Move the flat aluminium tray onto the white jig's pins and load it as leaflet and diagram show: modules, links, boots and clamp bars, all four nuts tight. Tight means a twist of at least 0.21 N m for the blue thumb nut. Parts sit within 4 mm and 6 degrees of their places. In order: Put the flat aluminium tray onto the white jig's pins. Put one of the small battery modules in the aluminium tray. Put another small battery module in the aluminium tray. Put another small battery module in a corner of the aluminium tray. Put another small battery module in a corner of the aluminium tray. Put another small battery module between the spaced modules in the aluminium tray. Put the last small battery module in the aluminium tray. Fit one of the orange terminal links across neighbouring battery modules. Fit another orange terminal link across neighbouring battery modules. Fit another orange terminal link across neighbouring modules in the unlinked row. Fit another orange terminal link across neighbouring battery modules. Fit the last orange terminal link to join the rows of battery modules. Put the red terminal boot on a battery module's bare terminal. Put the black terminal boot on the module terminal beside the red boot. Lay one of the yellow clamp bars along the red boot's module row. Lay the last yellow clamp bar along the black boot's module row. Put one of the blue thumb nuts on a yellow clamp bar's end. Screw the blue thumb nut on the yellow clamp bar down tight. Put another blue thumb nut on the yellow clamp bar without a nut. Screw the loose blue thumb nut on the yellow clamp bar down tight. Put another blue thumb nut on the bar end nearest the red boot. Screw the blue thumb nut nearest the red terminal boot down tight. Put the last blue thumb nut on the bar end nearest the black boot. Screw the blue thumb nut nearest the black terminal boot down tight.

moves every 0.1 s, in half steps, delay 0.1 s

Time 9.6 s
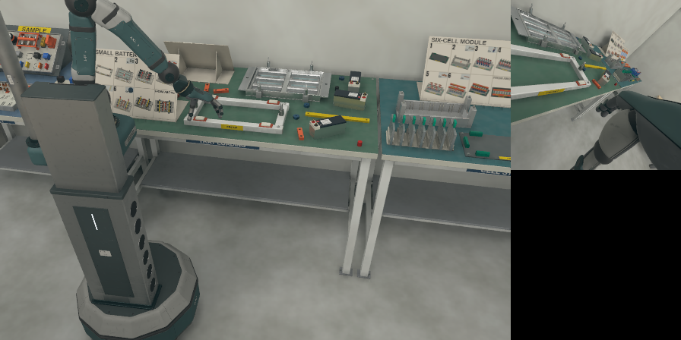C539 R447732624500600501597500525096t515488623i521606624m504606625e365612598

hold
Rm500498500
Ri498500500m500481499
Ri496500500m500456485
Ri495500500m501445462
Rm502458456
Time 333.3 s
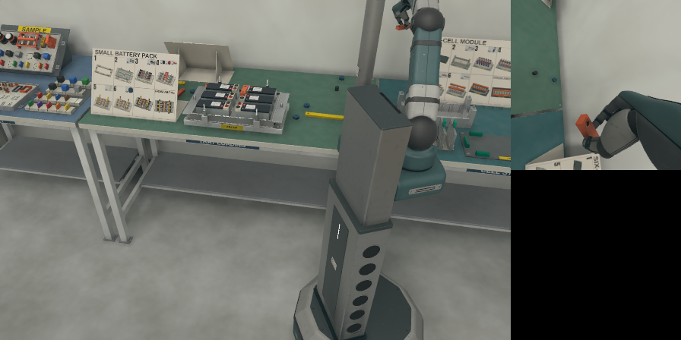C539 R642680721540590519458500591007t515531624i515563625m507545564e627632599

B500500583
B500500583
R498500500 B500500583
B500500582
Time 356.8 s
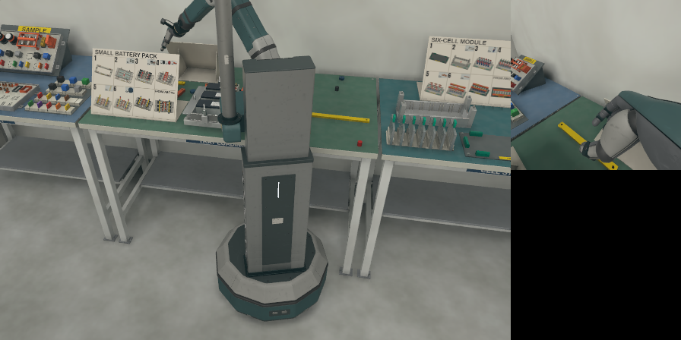C539 R385721760441581494491500600020t515522624i515571625m506543574e473632680

R501610502
R501610502
R502606499
R502598499
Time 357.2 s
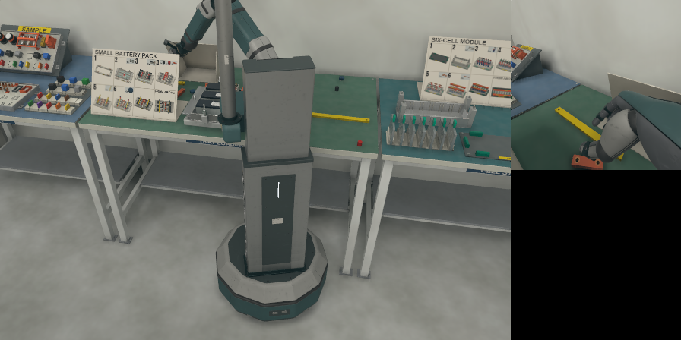C539 R385748760441581494490500600020t515522624i515571625m506543574e465646689

R502578499
R503556501
R503530501
hold
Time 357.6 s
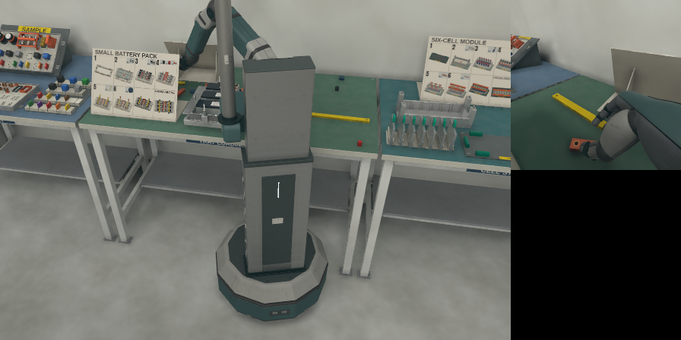C539 R385761760441581495490500600020t515522624i515571625m506543574e461654693

R500498500
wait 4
R500498500500500500500
hold
hold
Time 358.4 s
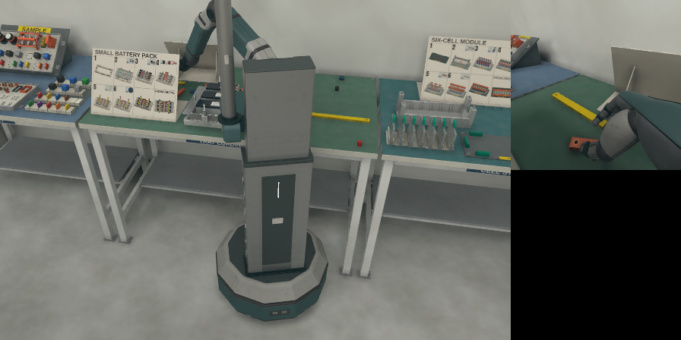C539 R385761760441581495490500600020t515522624i515571625m506543574e461654693

hold
R496520502
R494538505
R492548506
R496546504501498497500
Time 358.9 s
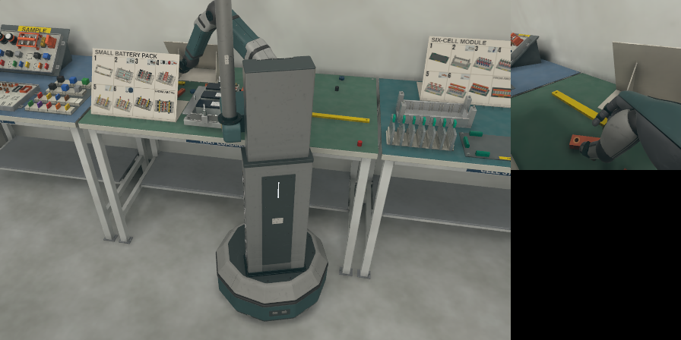C539 R384765761441581495490500600020t515522624i515571625m506543574e460657694

R499540503
R501532502500500500500
R501518502
hold
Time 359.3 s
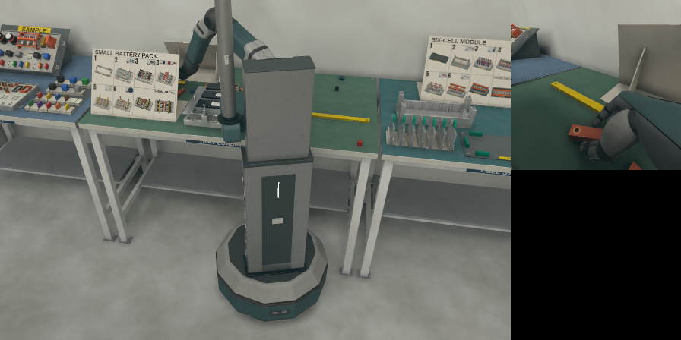C539 R383774761442581494490500599020t515522624i515571625m506543574e457664696

hold
Rt499506500i500494500
Rt500502500i501496500
Rt500509498i501491498m500500499
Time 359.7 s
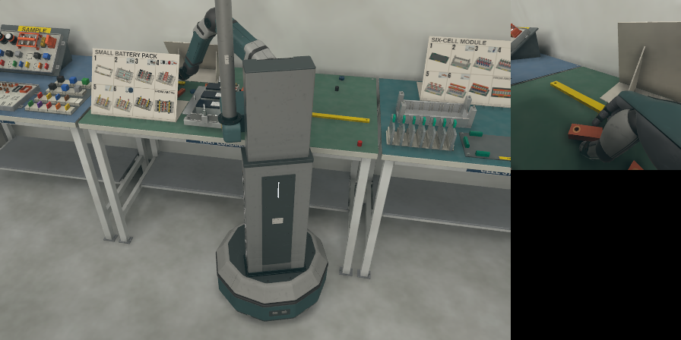C539 R383774761442581494490500599018t515523625i515569626m506543574e457664696

Rt501516496i502486496m500500497
R501504502t501518496i502486496
Rt500513497i501490497m500500497
Rm500500497
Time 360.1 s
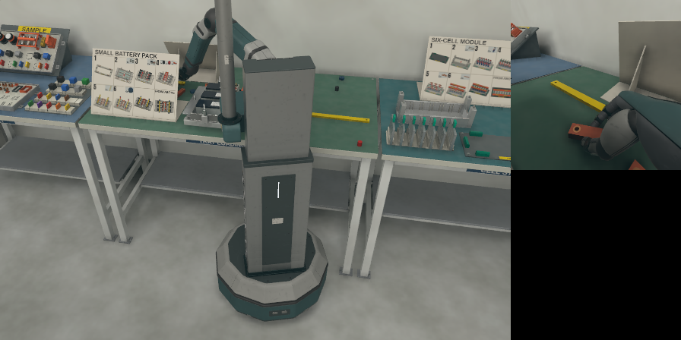C539 R383774761442581494490500599007t517530623i516562624m507543571e457664696

Rt499512497i501489497m500500497
Rt499513496m500500497
Rm500500497
hold
Rt500514496i502488496m500500497
R501494502
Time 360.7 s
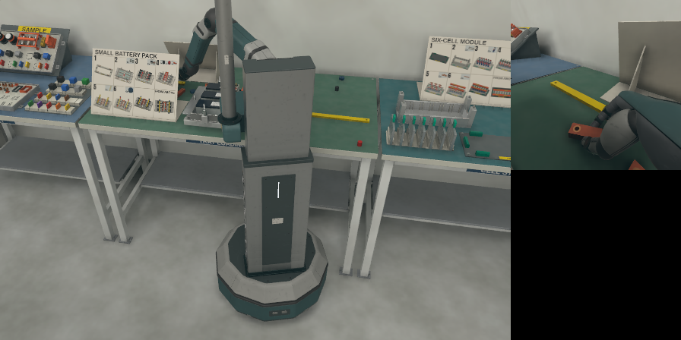C539 R383774761442581494490500599007t517530624i516561624m507543566e457664696

R501486502
R501474502t499511497i501490497m500501498
R502466499t499506499i500495499
R502466499t499505499i500496499m500501499
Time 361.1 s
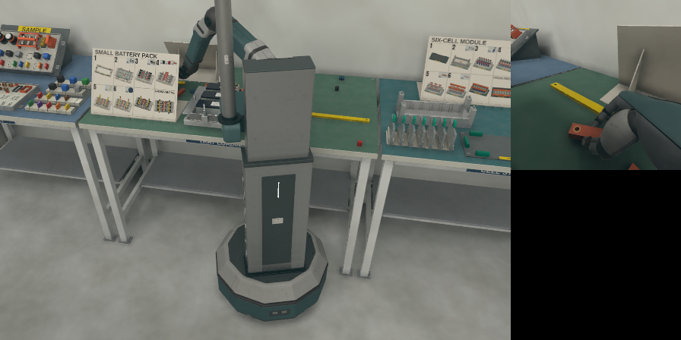C539 R383771761442581494490500599007t516530624i516562624m507544564e458662696

R500470500
R500484500t501505499m500500501
Rt501506499i501494499
hold
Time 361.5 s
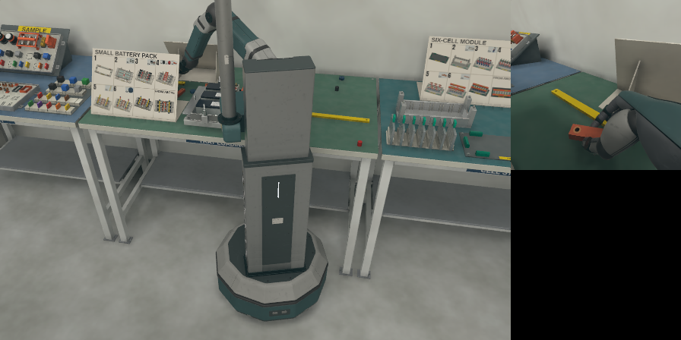C539 R384766761442581494490500599009t515530624i515562625m507545563e459658694

hold
R500468500
R500436500
R502410499t501507498i501493498
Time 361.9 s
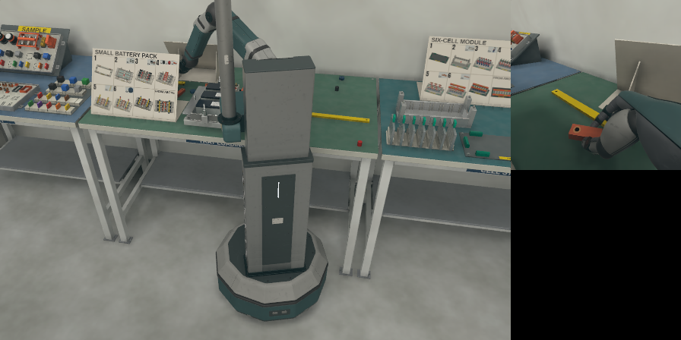C539 R383763761442581494490500599008t515530624i515562625m507544563e460656694

R500398500
R500392500
R502392499t500509498i501491497
R510394502500502500500t500506499i501493498
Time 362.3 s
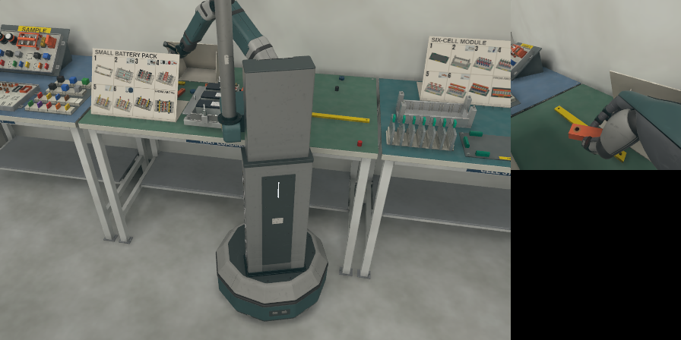C539 R384739761442581495490499599008t516530624i516562625m507544563e468640686

R523400506500504500500
R552428514500508500500i501494499
R580458522500512500500t500508498
R597484530500516500500t500507498
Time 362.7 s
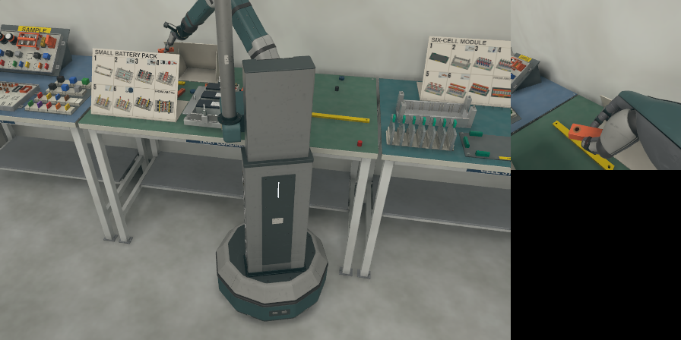C539 R392721764441581497494499600008t516530624i515562625m507544563e477631681

R603496531500516500500t500508498i501492498
R605500530500516500500t501509498i502490497m500501499
R605500530499518498500t501511497i502488496
R606500532499518498500t501509498i502490497
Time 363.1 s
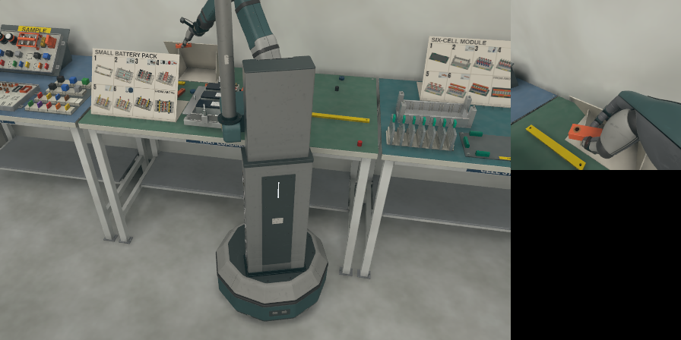C539 R414720770442581505507499600008t516530624i516562625m507545563e486626680

R607500531500518500500t501511497i501489496
R608500529500518500500t501513496i501488496
R608500524500520500500t501514495i502487495
R611500516500518500500t501515495i502486495
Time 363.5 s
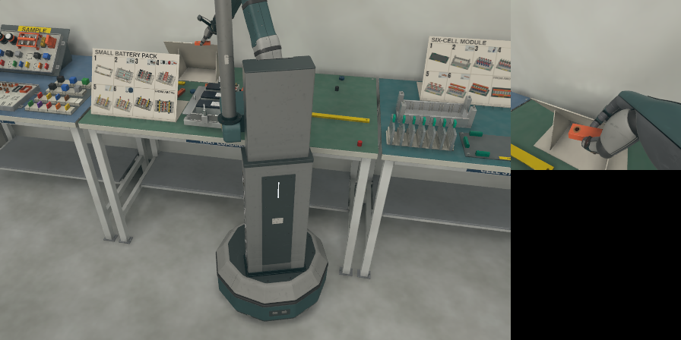C539 R434719776443581512520499598008t516530624i515561625m507545562e492624679

R611500507501518497500
R613500502502518499500
R611500498500520500500
R611500498500520500500
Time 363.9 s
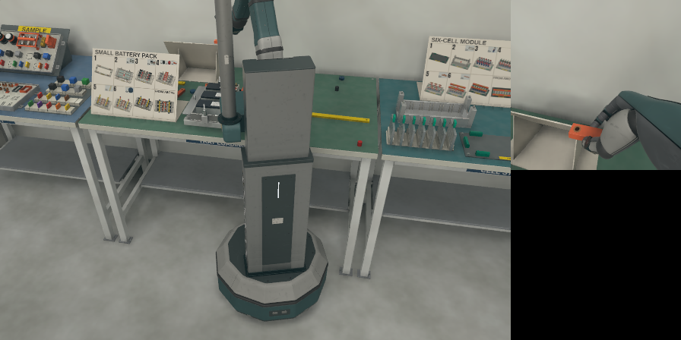C539 R458720778445581521533498594008t516531624i515561625m507545562e500621677

R612500496499520498500
R612500496499520498500
R613500493500522500500
R613500488500522500500
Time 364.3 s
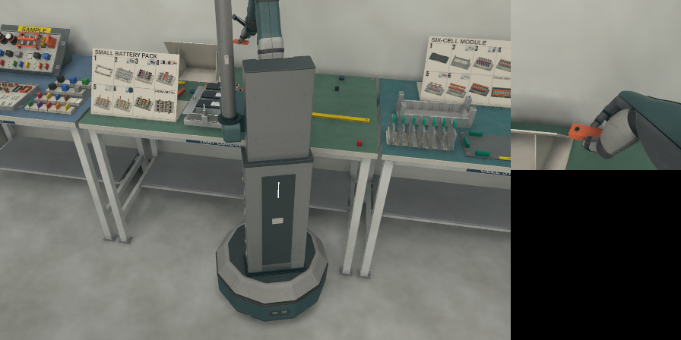C539 R481719777449581529547499588008t516531624i515561625m507545562e507618673

R611500485499522498500
R610500479501522497500
R610500474501522497500
R609500472499522498500
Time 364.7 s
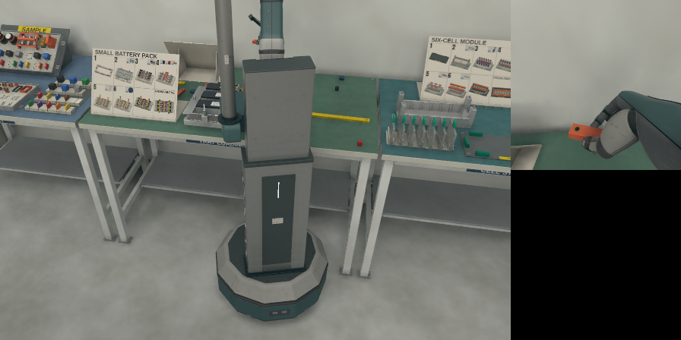C539 R504720774455581537561498579008t516531624i515561625m507545562e512616669

R610500470499524498500
R609500468500524500500
R608500466500524500500
R606500462501524497500
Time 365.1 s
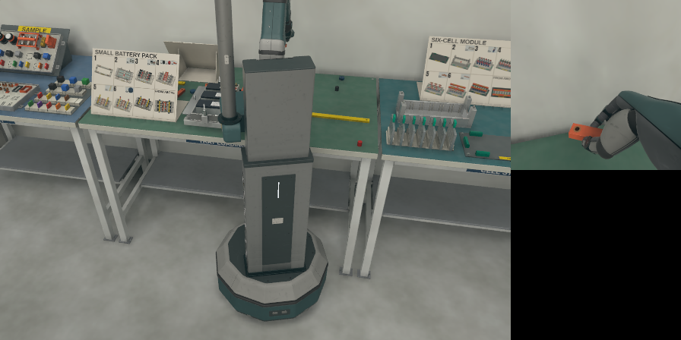C539 R530720767463581545576498565008t516531624i515561625m507545562e518615663

R606500461501524497500
R605500454499524498500
R603500451499524498500
R601500447499526498500
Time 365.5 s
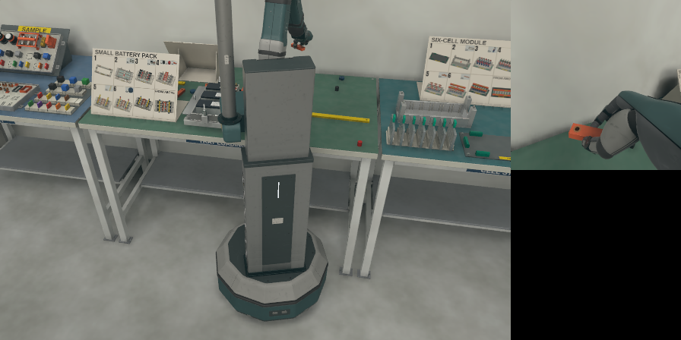C539 R549719760471581551585497553008t516531624i515561625m507545562e520614660

R600500445499526498500
R600500445499526498500
R598500442499526498500
R596500436499526498500
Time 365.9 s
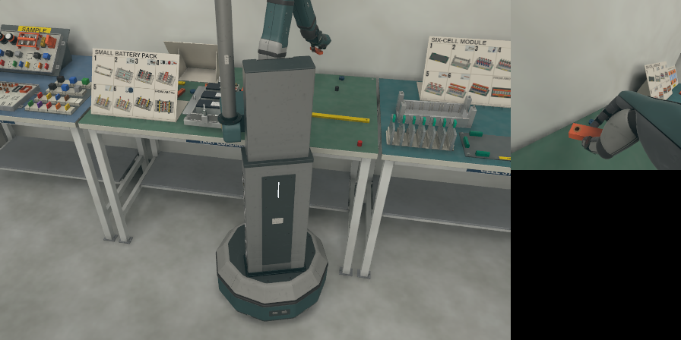C539 R573719747483581556594497534008t516531624i515561625m507545562e524614656

R593500431499526498500
R589500427499526498500
R585500424499526498500
R583500420499526498500
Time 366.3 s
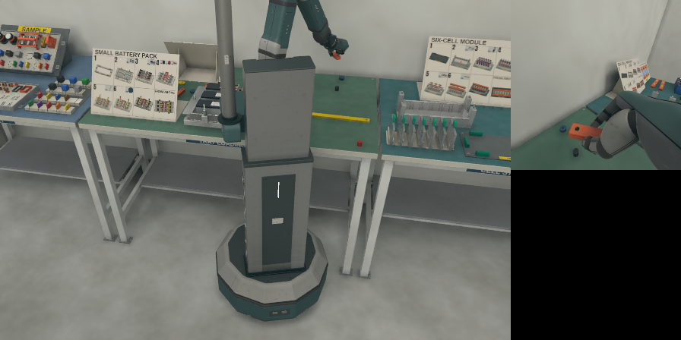C539 R592719733494581558599497515008t516531624i515561625m507545562e527613653

R581502421499524498500
R574516429499522498500
R564532441499518498500
R541544462499512498500
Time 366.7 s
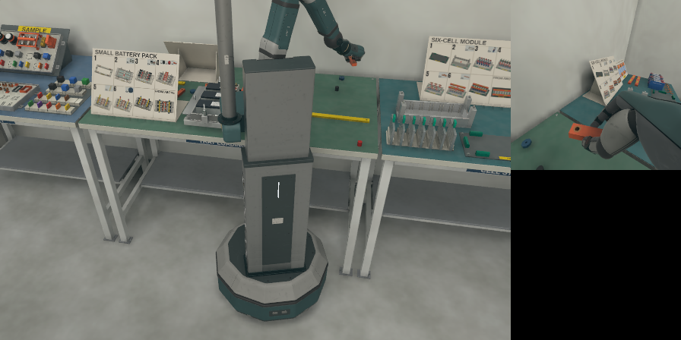C539 R608722718504581558600496498008t516531624i515561625m507545562e532615653

R516548483
R504532494t501512497i502488496
Rt500507498i501493498
Rt500506499i501494499
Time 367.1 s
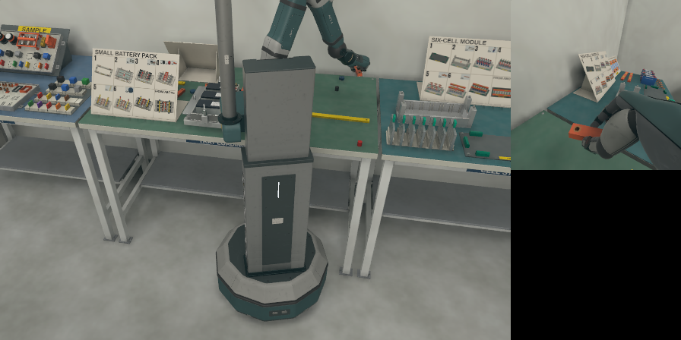C539 R611729715507581558600496495008t516530624i515561625m507545562e538617656

Rm500500501
Ri501494498
B498500497
R500500500 B495500492
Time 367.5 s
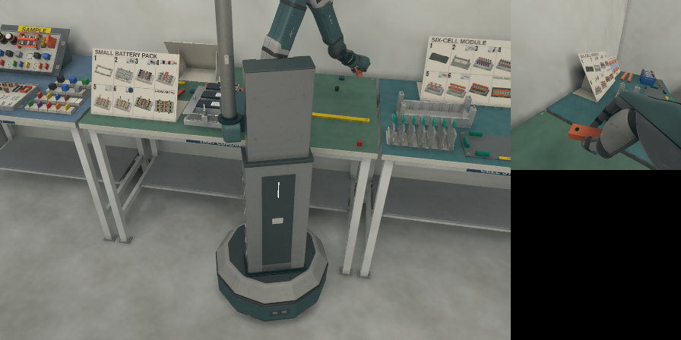C539 R611729714507581558600496494009t516530624i516562625m507545563e538617656

B492500485
B488500479
B484500473
R501500497 B481501467
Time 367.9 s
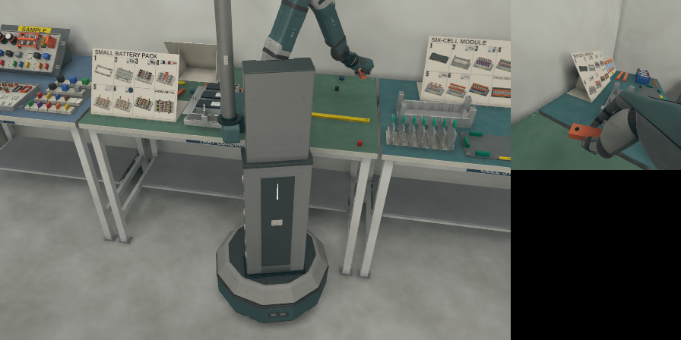C539 R616730705510582557599496490009t516530624i516562625m507545563e540617649

B478501461
B475501457
B472501453
B469502447
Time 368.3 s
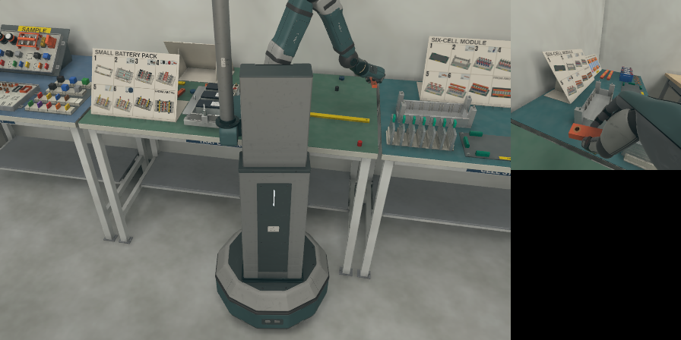C539 R626730682517582555597496477009t516530624i516562625m507545563e544617635

B467502442
B464502439
B462502435
R500498497 B459503430
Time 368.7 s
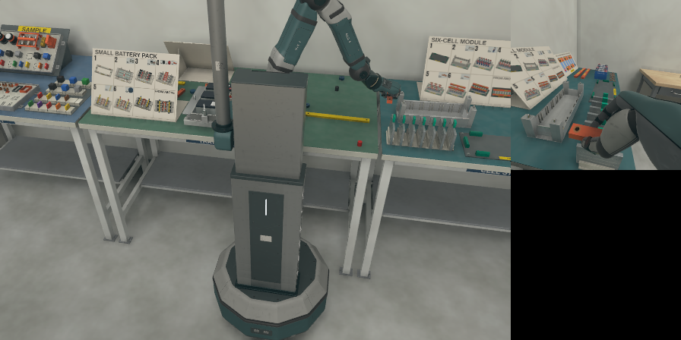C539 R635730646526582552592496460009t516530624i516562625m507545563e546617613

B458503427
B456503425
B455504423
B453504420
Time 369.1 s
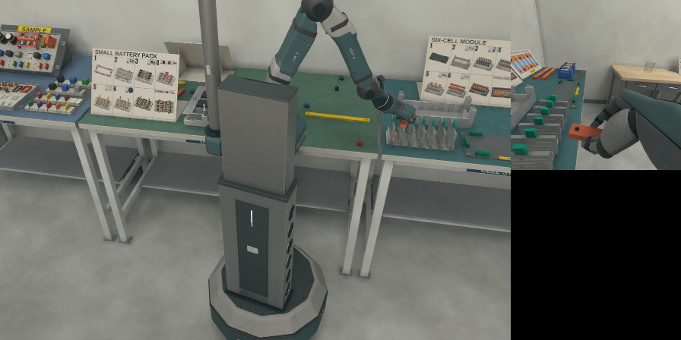C539 R638730599537582544580496441009t516530624i516562625m507545563e543617587

B452504420
B451504418
B451504416
B451504416
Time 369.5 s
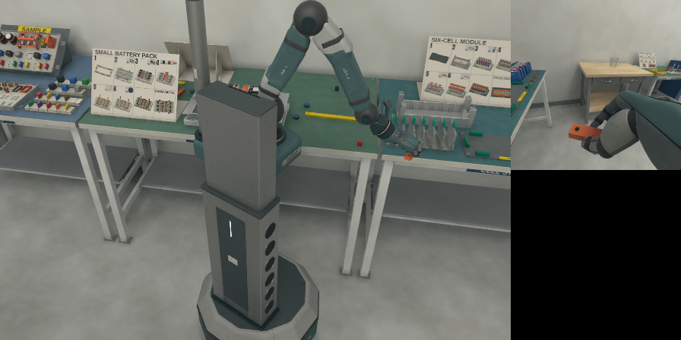C539 R629730554546582535565496424009t516530624i516562625m507545563e536617566

B451504417
B451504417
B452504417
B453504419
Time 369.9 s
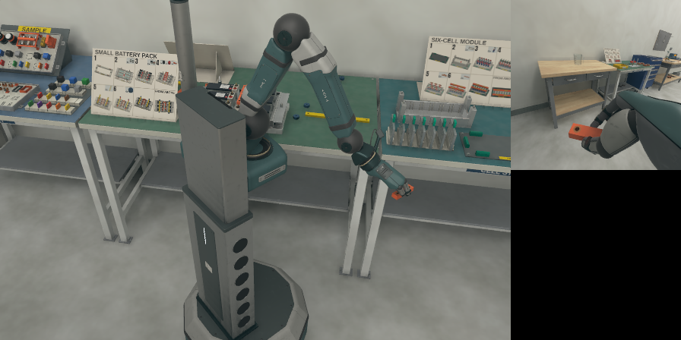C539 R607730505554582522544496410009t516530624i516562625m507545563e520617541

B453504421
B454504423
B457504426
Rt501507498 B459504429
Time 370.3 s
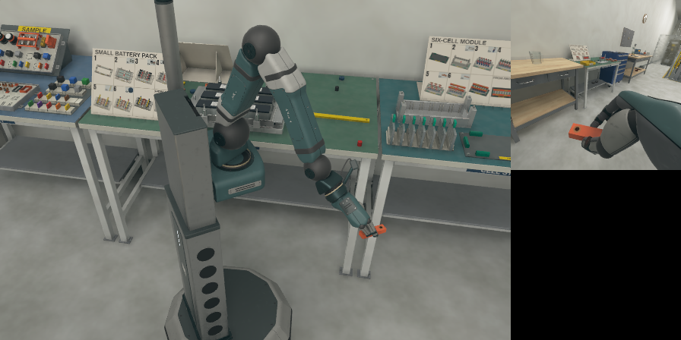C539 R570729460558582506517496402009t516530624i516562625m507545563e494617517

B460504434
B462503438
B464503442
B467503445
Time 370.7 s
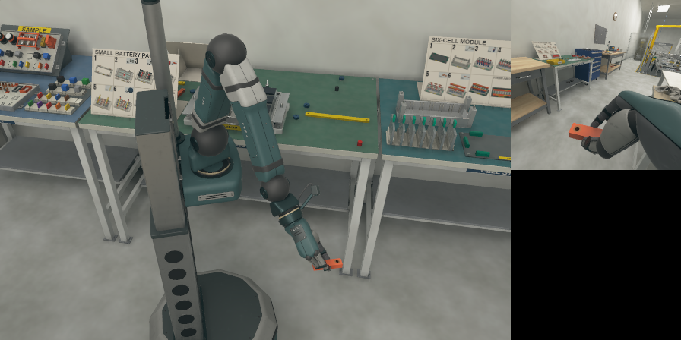C539 R540729437558582496499496400009t516530624i516562625m507545563e478617509

B470503450
R500500500 B473502457
B476502463
R501500502t500508498i501492498 B479502468
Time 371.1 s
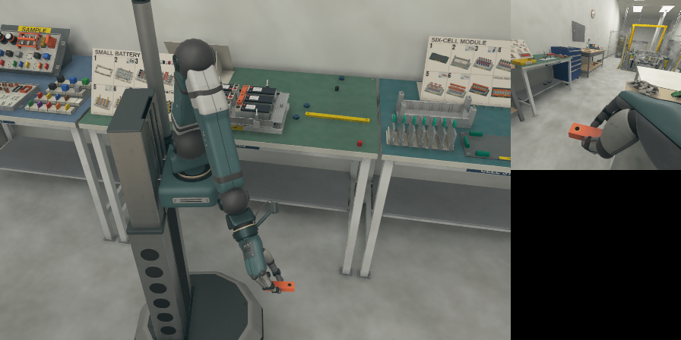C539 R506730421556582485481496402009t516530624i516562625m507545563e457617501

Rt500506499i501494499 B482502473
B485501479
B489501484
R501500502t500507498i501493498 B493501489
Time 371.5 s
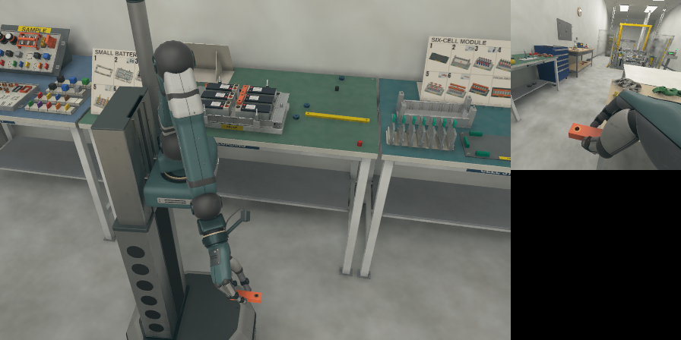C539 R489730415555581481472496404009t516530624i516562625m507545563e448617500

R503500500t500506498 B496501492
hold
hold
Ri501494498
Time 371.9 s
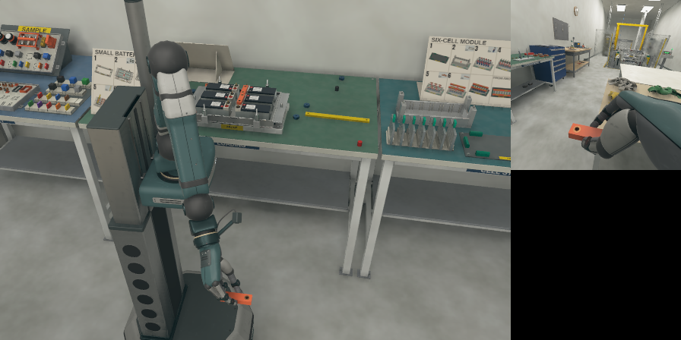C539 R486729415554581480471496404009t516530624i516562625m507545563e447617500

hold
hold
hold
hold
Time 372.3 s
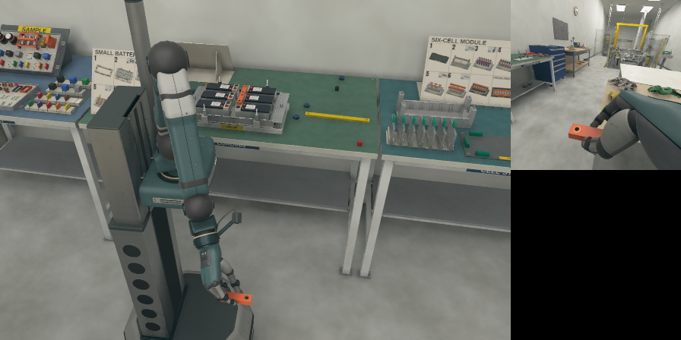C539 R486730414554581480471496404009t516530624i516562625m507545563e447617500

B500500500
B498500499
B493500497
B486500495
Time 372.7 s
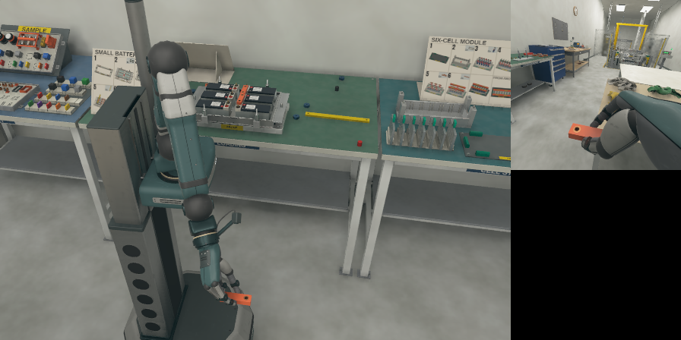C539 R484730414554582479470496405009t516530624i516562625m507545563e445617500

B479500494
B473500493
B468500491
B462500489
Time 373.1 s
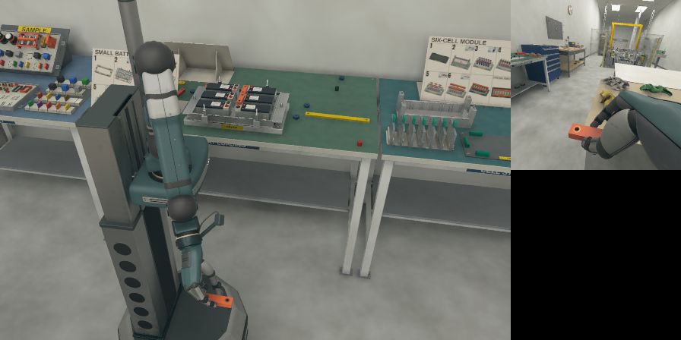C539 R470730413553582477466496406009t516530624i516562625m507545563e432617500

B457500486
B452500482
B447500478
B443500476
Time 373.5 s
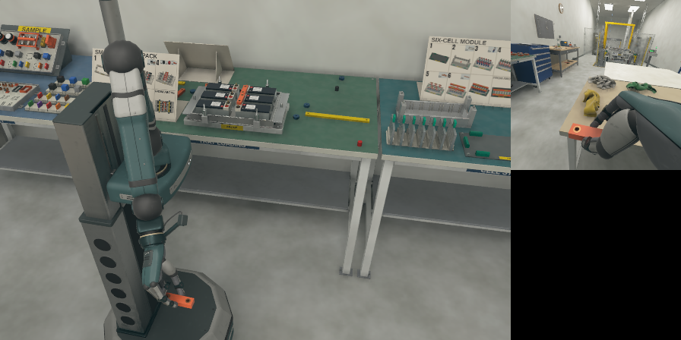C539 R447730413552582474461496408009t516530624i516562625m507545563e416617502

R497498500 B439500473
B436500470
B433501467
B431501464
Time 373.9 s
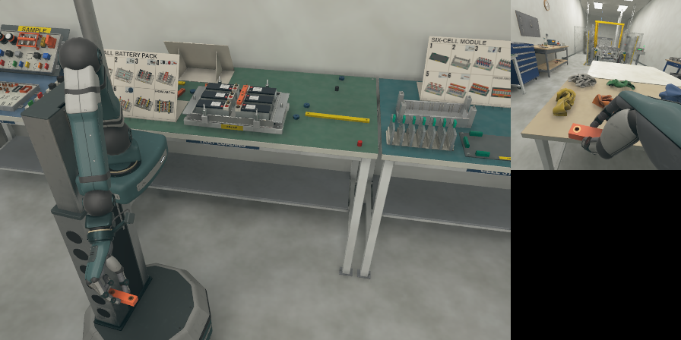C539 R411730416550582470454496411009t516530624i516562625m507545563e388617507

B429501464
R499500502 B428502463
B427502462
B428502464
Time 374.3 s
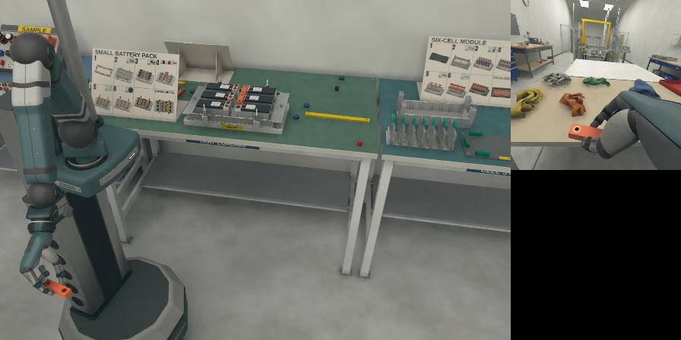C539 R368730423546582465444496417009t516530624i516562625m507545563e355617516

B428502464
B429502464
B431502465
B433502466
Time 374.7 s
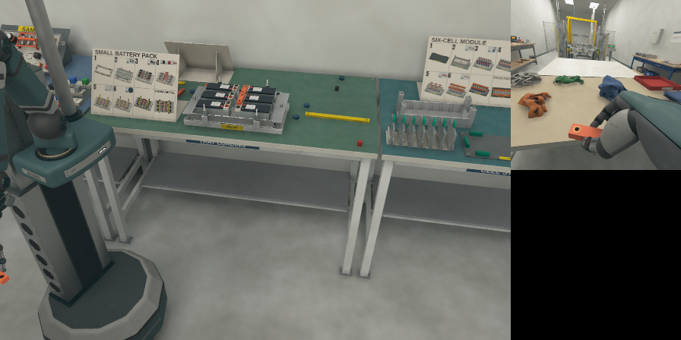C539 R325730435542581460436496424009t516530624i516562625m507545563e322617528

B435502468
B438502470
Rt501507499m500499500 B442502472
B447501474
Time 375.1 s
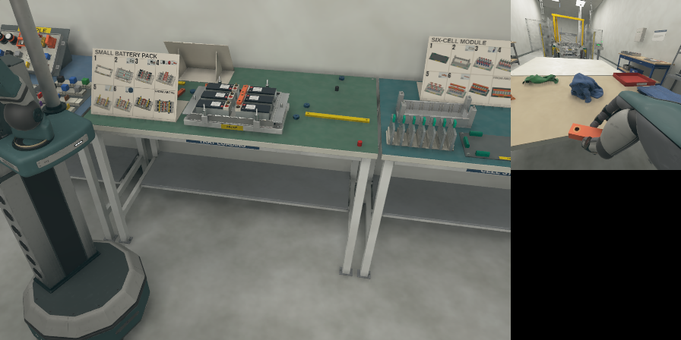C539 R287730449538581456428496430009t516530624i516562625m507545563e294617543

B451501476
B456501478
B461501480
B466501484
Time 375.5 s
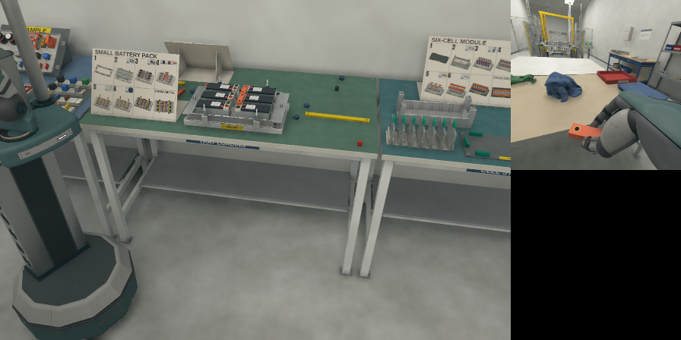C539 R260729463534581453423496436008t516530625i516562625m507545563e274617556

R502500499 B472501487
B479500491
B485500493
B491500495
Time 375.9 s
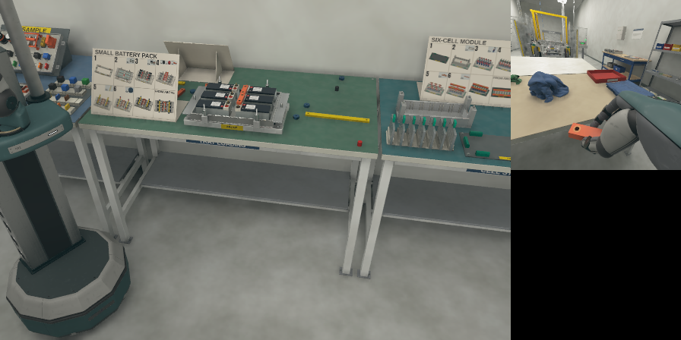C539 R244729472532581452421496439008t516530625i516562625m507545563e262617565

hold
B500500502
B501500507
B500500513
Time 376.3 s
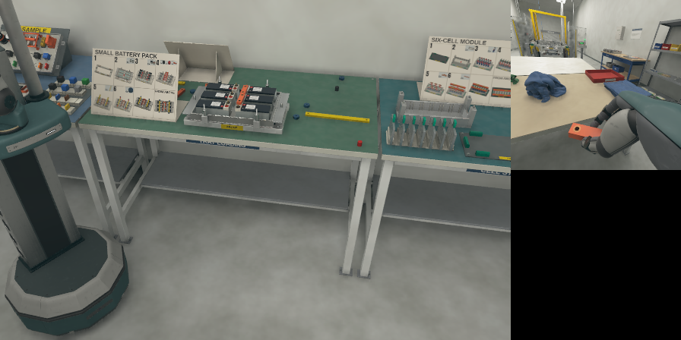C539 R243730473532581452421496439008t516530625i516562625m507545563e261617565

B500500519
B500500525
R502500501 B500500530
B500500535
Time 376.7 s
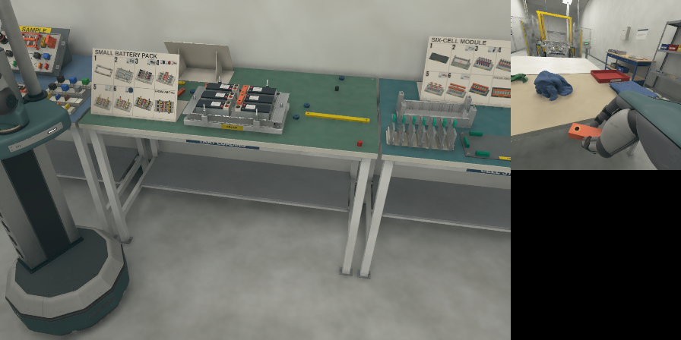C539 R252730472535581454425496434008t516530625i516562625m507545563e264617566

B500500540
B500500544
R503500499 B500500548
B500500553
